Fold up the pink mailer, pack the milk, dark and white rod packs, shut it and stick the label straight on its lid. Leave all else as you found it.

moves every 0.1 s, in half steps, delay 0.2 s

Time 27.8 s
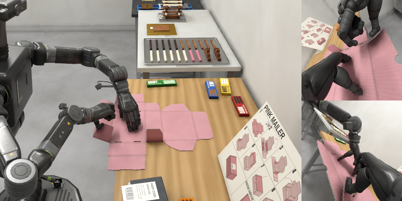C532 R453700533532588534560453564029t516516607i516577608m506544574r490540566l479539559e400679426 L470719549502600499457502590096t515512623i521394624m504393625r487393622l472396602e419677638

R503472495t500500499
Lm501503502
Rt499500500
Rt499500500 Lt500501500
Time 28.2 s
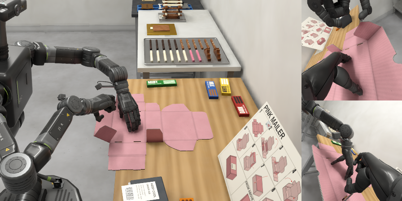C532 R454692531532588534560453564028t517517607i516577608m506544574r490540566l479539559e401674424 L470719549502600499457501590096t515512623i521394624m504393625r487393622l472396602e419677638

hold
hold
R499498459492496507500
R499496416485492512500
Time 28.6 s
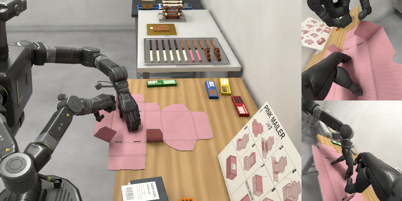C532 R454692531532588534560453564028t516517607i516577608m506544574r490540566l479539559e401674424 L470719549502600499457501590096t515513623i521394624m504393625r487393622l472396602e419677638

R499492386480492517500
R495496386482490517500
R495510393485490515500
R495528398490490510500 Lt500499500m501503503
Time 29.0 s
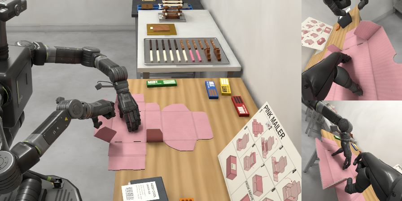C532 R453692510521595524560468573028t516517607i516577608m506544574r490540566l479539559e390664415 L470719549502600499457501590096t515513623i521394624m504394625r487393622l472396602e419677638

R493550406
R494566413497494501500
R497578424501496498500 Lm501503502
R503584434505496496500
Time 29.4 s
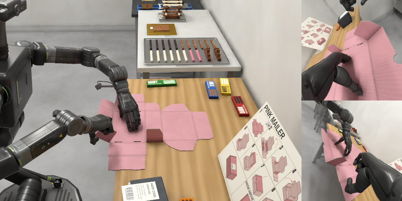C532 R452700494517596522558472576028t516517607i516577608m506544574r490540566l479539559e376661410 L470719549502600499457502590096t515512623i521394624m504394626r487393622l472396602e419677638

R507588452507498495500
R514590469508498493500 Lm501503501
R523582487508498493500
R533570497506500492500
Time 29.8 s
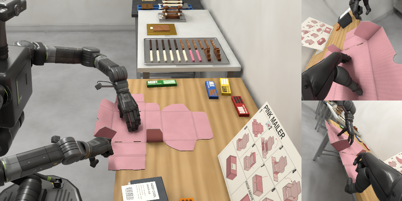C532 R454716483520594527556467576028t516517607i516577608m506544574r490540566l479539559e370663409 L470719549502600499457502590096t515512623i521394624m504394626r487393622l472396602e419677638

R546540511e542528515
R551516518501500498500
R539504516
hold
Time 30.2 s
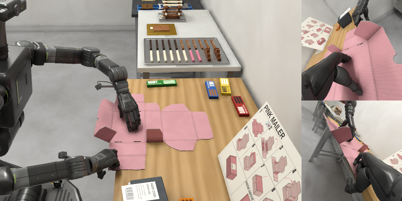C532 R463725485523592531555462575028t516517607i517576606m506544574r490540566l479539559e377668411 L470719549502600499457501590096t515512623i521394624m504394625r487393622l472396602e419677637

hold
Ri499502502
Lm502503502
R502486501
R504452500495500504500
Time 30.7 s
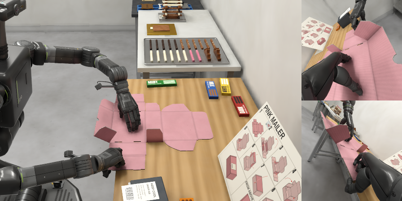C532 R464725485523592531555462575028t516517607i516576606m506544574r490540566l479539559e379669412 L470719549502600499456502590096t515512623i521394624m504394625r487393622l472396602e419677637

R509422509492500507500
R514408521486500509500
R516412533483500511500i500499499
R518416543483500511500
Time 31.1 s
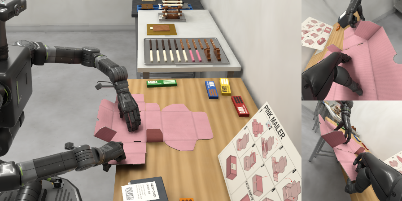C532 R465714487519595526556467576029t516517607i516578608m506544574r490540566l479539559e381665412 L470719549502600499456502590096t515512623i521394624m504394625r487393622l472396602e419677638

R516422551485500512500e562474524
R511428560487500511500 Lm501502501
R506436569489500508500
R503442576 Lm501502502
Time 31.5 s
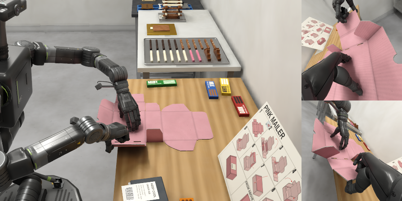C532 R468699495512598516558480579028t516516607i516577607m506544574r490540566l479539559e392661416 L470719549502600499456502590096t515512623i521394624m504394625r487393622l472396602e419677638

R498452580
R496462584
R497474587t500501499
R497484591
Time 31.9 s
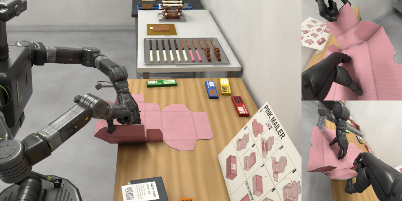C532 R467690510511599513558483580028t516516607i516577607m506544574r490540566l479539559e403658423 L470719549502600499456502590096t515512623i521394624m504394625r487393622l472396602e419677638

R499496592t501501499e555490550
R497506591
R498510572t501500500
R497506539
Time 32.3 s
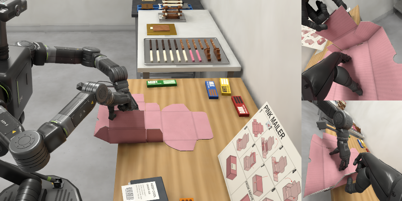C532 R467689530510599513558483580027t516518606i516577607m506544574r490540566l479539559e413656433 L470719549502600499457502590096t515512623i521394624m504393625r487393622l472396602e419677638

R500498487
R500490432t500499500
R503494393 Lm500503502
R502506381
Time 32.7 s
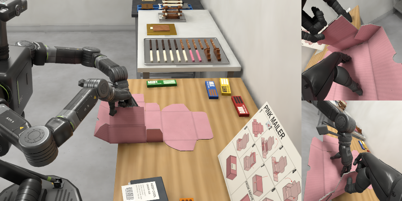C532 R467689528511599513558483580027t517517606i516577607m506544574r490540566l479539559e413657433 L470719550502600499457502590096t515512623i521394624m505393625r487393622l472396602e419677638

R501524383e425508440
R501544387e426512447
R490536404e428508453 L495514502
R466514428 L496498500
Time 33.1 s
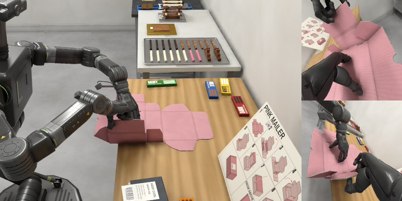C532 R468693503511598514558483580028t516517607i516577607m506544574r490540566l479539559e399659421 L470719549502600499457502590096t515512623i521394624m504394625r487393622l472396602e419677638

R445490450500500500500 L499482497
R436480459 L501466494
R444482468 L501462494m500501499
R467490485 Lm500498498
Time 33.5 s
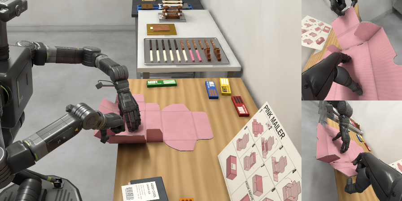C532 R458692492511598514558482579028t516517607i516577607m506544574r490540566l479539559e386658413 L471715548499600502457498590096t515512623i521394624m504396627r487393622l472396602e421675636

hold
hold
hold
hold
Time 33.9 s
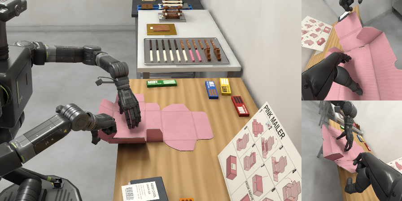C532 R456692491511598514558483579028t516517607i516577607m506544574r490540566l479539559e382658412 L471713548499600503457497590096t515512623i521394624m504394625r487393622l472396602e421674635

hold
R496496503 L496498503
R496496503
hold
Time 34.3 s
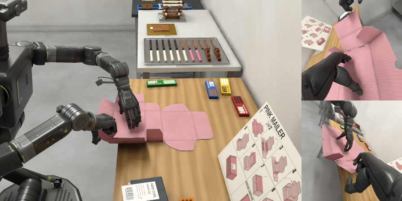C532 R456692491511598514558483579028t516517607i516577607m506544574r490540566l479539559e382658412 L470713548499600503457497590096t515512623i521394624m504394625r487393622l472396602e421673635

L498498504
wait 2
L497498501
Rt500498504i500503506m500500505
Rt503491512i501512514m499504522
Rt500482516i503522516m499528543
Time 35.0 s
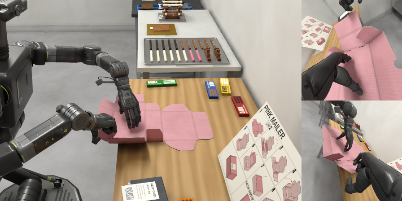C532 R456692491511598514558483579029t516516607i516578609m506544575r490540566l479539559e382658412 L470713549499600503457497590096t515512623i521394624m504394625r487393622l472396602e421673635

Rt496477512i505524510m500552544
Rt498480505i505512504m501552528
Ri505503500m502538508
Rt500495499i503501499m501518500
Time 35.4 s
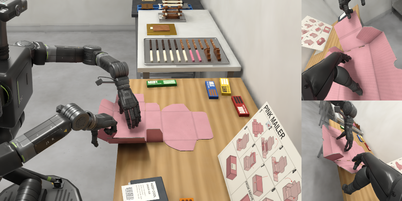C532 R456692491511598514558483579089t515493624i520605625m506589625r490540566l479539559e382658412 L470713548499600503457497590096t515512623i521394624m504394625r487393622l472396602e421673635

Ri502503499
hold
hold
Lm500504500
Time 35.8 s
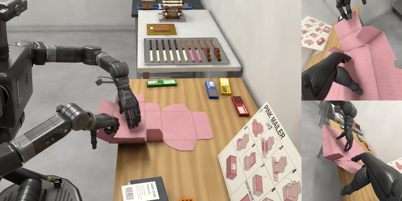C532 R456692491511598514558483579096t515488623i523603625m506606625r490540566l479539559e382658412 L470713548499600503457497590096t515512623i521394624m504394625r487393622l472396602e421673635

Li498500500m499523497r500516501l500505502
Li496500500m500550480r500544493l502529507
Li495500499m502555457r502562465l506558491
Lm503535457r503548448l507559463
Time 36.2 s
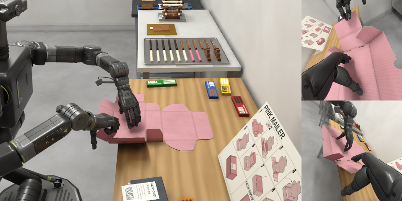C532 R456692491511598514558483579096t515488623i523604625m506606625r490540566l479539559e382658412 L470713548499600503457497590090t515512623i519394624m503420621r487412622l472405606e421673635

Li498500500m502513473r502520457l505534455
Lr501504480l501507468
Lm500501494l500499489
Lr500500498
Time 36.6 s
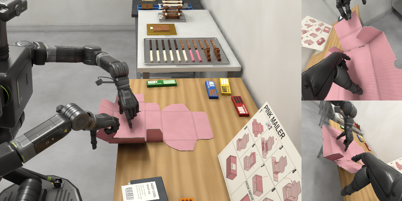C532 R456692491511598514558483579096t515488623i523604625m506606625r490540566l479539559e382658412 L470713548499600503457497590072t515512623i515394624m506456578r490460570l478461564e421673635

Lr500500496l500500497
R498476508 L506478510t500489502i500505502
R497436519 L520444522498498499500t500485501i500510502
R503414542499504502500 L537426545492494494500t500484497i500511501e495466522
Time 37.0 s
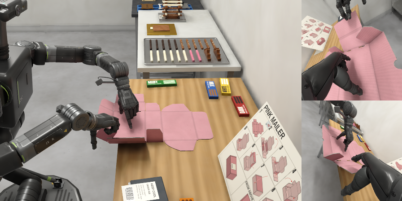C532 R456691491510598514558483579096t515488623i523604625m506606625r490540566l479539559e382658412 L471712549498600503457497590069t515510623i515395624m506456574r490460567l478461561e421673635

R513430573494510506500 L549442569485488490500t500488491i500512497e479482543
R524466596491516509500 L557470589479484484500t500488484i499510492e464504560
R531500609488520510500 L561490598474482484500t501490486i500512485
R531518612488522510500e607480579 L563496599474482481500t500495491i501511485
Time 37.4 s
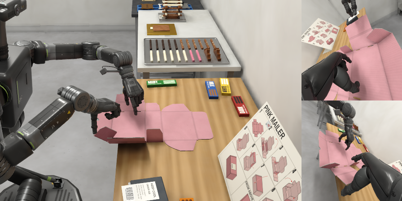C532 R458679503508599511563487577096t515488623i523604625m506606625r490540566l479539559e395653418 L480702560505600495451507587041t516490616i515412622m506456574r490460566l478461560e418670643

R531526609490522510500e602480590 L559496597474480481500t499497498i500504499l501500499
R530528606491522509500 L558494596474480481500t500489497i500508501m500501498r500499498l501500498
R529536604491522509500 L558494596474480481500t500499500i500500499m500501500r500500499l501500500
R524558587492518507500 L556502591475482482500t501493498i502509493m500500499r500500498l500500499
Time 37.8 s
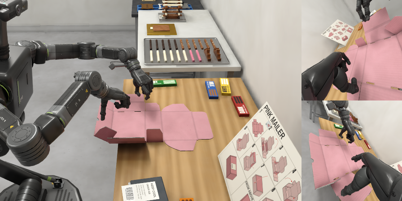C532 R464683524502600502574497567096t515488623i523604625m506606625r490540566l479539559e415650435 L492701578518596479442528577028t516482607i515422614m506456574r490460566l479461559e409675653

R516582559494512506500 L549512578479484484500t501489497i503513491m500500497r500500497l500500497
R508602527496506503500e519542528 L534522555486488488500t500504500i500498498m500500501r500500501l500500501
R502610508e506548510 L517530527492494494500m500500502
R498602499 L505534507r500500502l500500502
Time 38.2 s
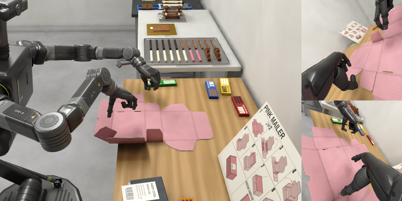C532 R468698537497600498580504560096t515488623i523604625m507606625r490540566l479539559e424654448 L503703593530590468439544565013t516473605i518433606m506457572r490460564l479461557e404681656

R496584498 L499536497r500500501
R496560498 L497528496t500501500
R498546499 L496516498
R498528499 L498502499
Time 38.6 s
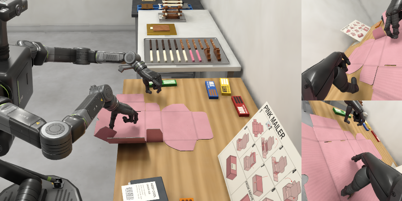C532 R468715537497600497580504560096t515488623i523604625m506606625r490540566l479539559e424663448 L503710594531589467438546564028t516483607i516424608m506456574r490460566l479461560e403685655

R499512497
R497508496
hold
hold
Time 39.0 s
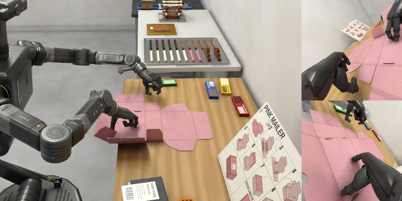C532 R468718537499600498580502560096t515488623i523604625m507606625r490540566l479539559e424665448 L503710594532589467438546564028t516483607i516424608m506456574r490460566l479461560e403685654

hold
Rm499502501
hold
L499496497
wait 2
Rm500503501
hold
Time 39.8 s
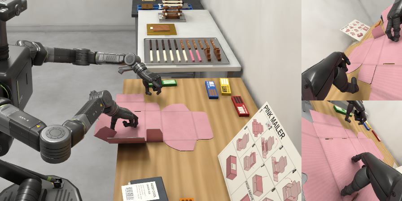C532 R468718537499600499580501560096t515488623i523604625m506605626r490540566l479539559e424665448 L503710594531589467438546564028t516483607i516424608m506456574r490460566l479461560e403685654

hold
L500498500
Rm499504500
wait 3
R495506497500502491500m499505500 L497514501
R490506497502500479500 L497530501e496508500
R487502500504500471500 L497540501
R487500500504500471500 L497530496
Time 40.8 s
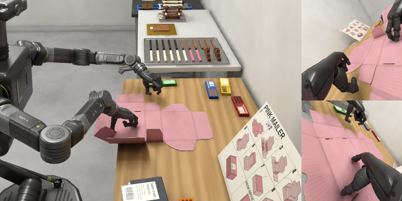C532 R468718537504600499580497560096t514488623i523604625m506608626r490540566l479539559e423666446 L503712594531589467438546564028t516483607i516424608m506456574r490460566l479461560e403686654

R489502499504500480500t501501501m501499500 L498518483
R494502499503500490500t502501501 L499506472
Rt503501500m501497499 L500498466
R496504498501500503500 L500492466502500501500
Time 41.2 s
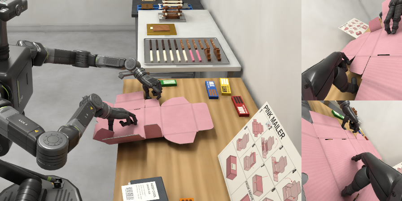C532 R467718537520598502578483560096t513487623i523604625m506610626r490540566l479539559e421670444 L503718593532589467438546564028t516483607i516424608m506456574r490460566l479461560e403688653

R501506498498500512500t504502501m500497500e508486506 L500480466506500506500
R503506499496500525500 L500466466512500511500
R504506500495502531500t505502501m500497501 L501458460518500517500
R504506500494502533500m501496501 L500460448521500520500
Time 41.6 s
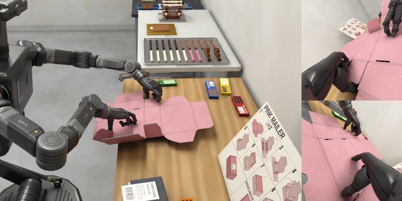C532 R467718537513599500579489560096t514487623i523604625m506608625r490540566l479539559e422667445 L504715586528591470437541566029t516483607i516424608m506456574r490460566l479461560e407685651

R501504498495502522500 L501468437523500521500
R498502499499500511500 L502480433522500518500
R495506497t499499500m500496501 L503494431516500513500e542470446
Rt497499500 L501506430508500506500e532484452
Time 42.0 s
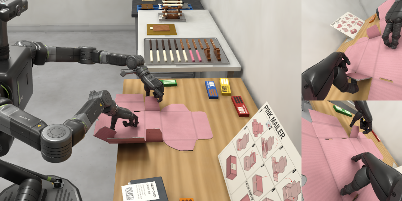C532 R468718537499600498580502560096t518489623i523604625m506608624r490540566l479539559e424664448 L504710577517597482433525570029t516484607i516424608m506456574r490460566l479461560e416676643

L500520436503498504500t502498499
L500532445
Rm500495502 L499536459
L499534472
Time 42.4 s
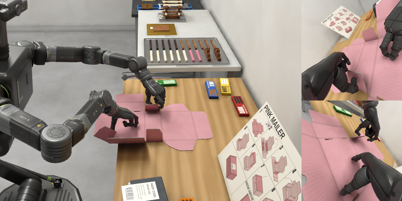C532 R468718537499600499580501560096t515488623i523604625m506608624r490540566l479539559e424665448 L504712565512598487432518571028t516483607i516424608m506456574r490460566l479461560e421675635

L499522486
Rm500494502 L498510495
L498502499t500501500
hold
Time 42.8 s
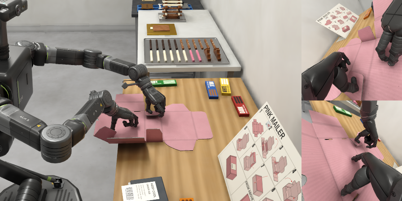C532 R468718537499600499580501560096t515488623i523604625m506608625r490540566l479539559e424665448 L504718560512598487432517571027t516482606i516424608m506456574r490460566l479461560e422678632

hold
Rm501494501
Rm501493501
hold
hold
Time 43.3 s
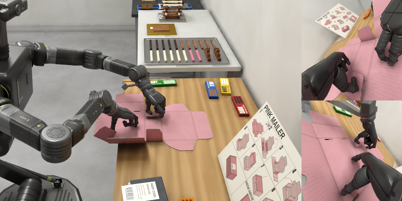C532 R468718537499600499580501560096t515488623i523604625m507607625r490540566l479539559e424665448 L504719560512598487432518571028t517483606i516424608m506456574r490460566l479461560e422678632

Lt499501500
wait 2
Rm500493502 L495470513
Rm500492502 L490442527500502500500
L474420549500506500500
R494504499 L453424563500508500500
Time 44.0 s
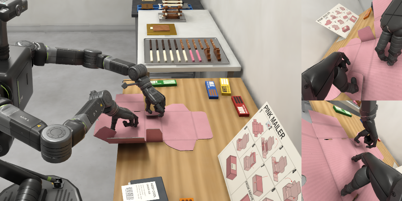C532 R468718537499600499580501560096t515488623i523604625m507607625r490540566l479539559e424664448 L504714562512598487432518571028t516483607i516424608m506456574r490460566l479461560e421676634

R495494502497494505500 L430434572498508499500e455474585
R497482505497484505500 L415440566498508499500
R500482513498474504500 L398454552498508499500
R503486520500466500500m500502499 L386468537496506498500
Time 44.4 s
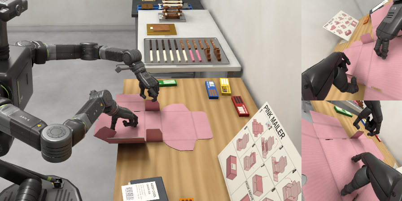C532 R468717538498600498578503563096t515488623i523604625m506601627r490540566l479539559e424664448 L492701575512598486436519574029t516483607i516424608m506456574r490460566l479461560e413671650

R505496525500460500500m500506499 L379478527496504498500
R505498525500458500500m500506499 L377480523496504498500
R505500525500460500500m500504499e512498524 L377482519496504498500
R503502524500462500500e512500524 L377486519494504499500
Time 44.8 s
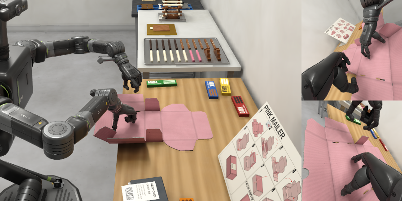C532 R469716542498600497560503580096t515488623i523604625m507605626r490540566l479539559e426663451 L470695581514598484438521576029t516483607i516424608m506456574r490460566l479461560e398670664

R503508520500466500500 L381502516494502499500
R501518512500474500500 L386526514495502497500
R501524503500486500500 L403560508493502496500
R497526496500494500500 L424584503491500495500
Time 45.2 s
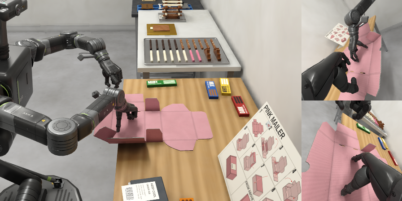C532 R470718547499600497539503592096t515488623i523604625m506605625r490540566l479539559e428664455 L445697585517597480440526576029t516483607i516424608m506456574r490460566l479461560e381667675

R497528494 L453592500489498494500
L479584500489494492500
Rm500502502 L514560503486490488500
L542536506486486488500e499518497
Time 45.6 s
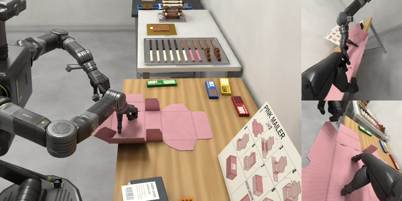C532 R470719547501600500538500593096t515488623i523605625m506605624r490540566l479539559e427666455 L437712585521594475440533573029t516483607i516424608m506456574r490460566l479461560e368669678

R496522495 L549494506484482487500
L546460502486480488500
Rm501503502 L537444490491486491500
Rm501504502 L535444476
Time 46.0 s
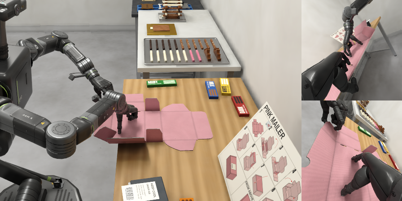C532 R470719547501600501538499593096t515488623i523605625m506605624r490540566l479539559e427666454 L445713585532589468436545562029t516483607i516424608m506456574r490460566l479461560e368672678

L530452461t501499500
L528462451
L521476443
Rm501505501 L518488437
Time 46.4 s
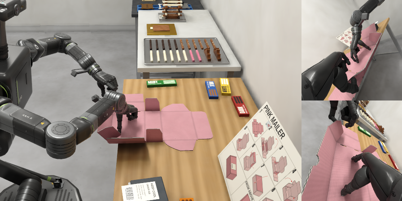C532 R470718546501600501538499593096t515488623i523605625m506605625r490540566l479539559e427666454 L451704579534588468435547560029t516483607i516424608m506456574r490460566l479461560e376676675

L510502435
L504512437
L496522444
Rm500506501 L491528452
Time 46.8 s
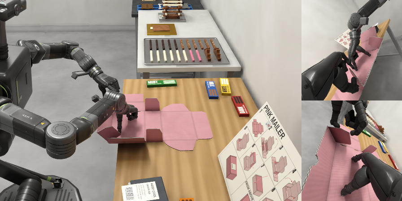C532 R470718546502600501538499593096t515488623i523605625m507605625r490540566l479539559e427666454 L453703567534588468435547560028t516483607i516424608m506456574r490460566l479461560e387684667

L487530464
L486528475
L490522485
Rm500506500 L493514492
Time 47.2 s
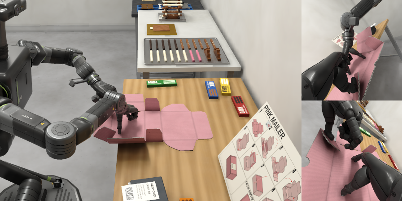C532 R470718546502600501538498593096t515488623i523605625m507606626r490540566l479539559e427666454 L451709560534588468435547560028t516483607i516424608m506456574r490460566l479461560e390691662

hold
L502496501
L506464510t501501500e508472511
L509428521498500499500e514448521
